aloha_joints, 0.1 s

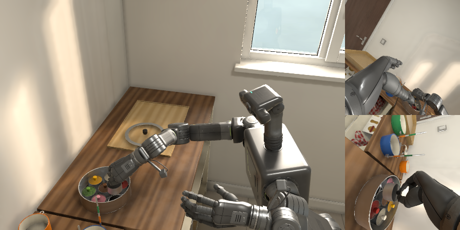R joints 90 10 -62 87 33 -85 -3, 646 -4 977, 51 -42 -75, 63 77 0, 3, tips 15 33 124, 16 59 125, 6 45 63, -10 43 56, -22 42 50. L joints 35 60 48 140 83 -76 95, 354 303 1218, 59 -80 -14, -79 -53 -29, 96, tips 15 12 123, 21 -106 124, 4 -106 125, -13 -107 122, -28 -104 102. Torso joints 181. Base. Camera 465 926 1858, -4 -84 -53, -100 4 1
[0.604, 1.049, 0.839, 2.438, 1.441, -1.327, 1.651, 1.00, 0.015, 0.012, 0.123, 0.021, -0.106, 0.124, 0.004, -0.106, 0.125, -0.013, -0.107, 0.122, -0.028, -0.104, 0.102, 1.575, 0.183, -1.079, 1.511, 0.575, -1.488, -0.050, 0.04, 0.015, 0.033, 0.124, 0.016, 0.059, 0.125, 0.006, 0.045, 0.063, -0.010, 0.043, 0.056, -0.022, 0.042, 0.050, 0.181, 0.000, 0.000, 0.000]

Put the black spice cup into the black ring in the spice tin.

[0.604, 1.049, 0.839, 2.438, 1.441, -1.327, 1.651, 1.00, 0.015, 0.012, 0.123, 0.021, -0.106, 0.124, 0.004, -0.106, 0.125, -0.013, -0.107, 0.122, -0.028, -0.104, 0.102, 1.565, 0.186, -1.083, 1.517, 0.569, -1.483, -0.045, 0.00, 0.016, 0.045, 0.121, 0.018, 0.048, 0.121, 0.006, 0.045, 0.063, -0.010, 0.043, 0.056, -0.021, 0.042, 0.051, 0.181, 0.000, 0.000, 0.000]
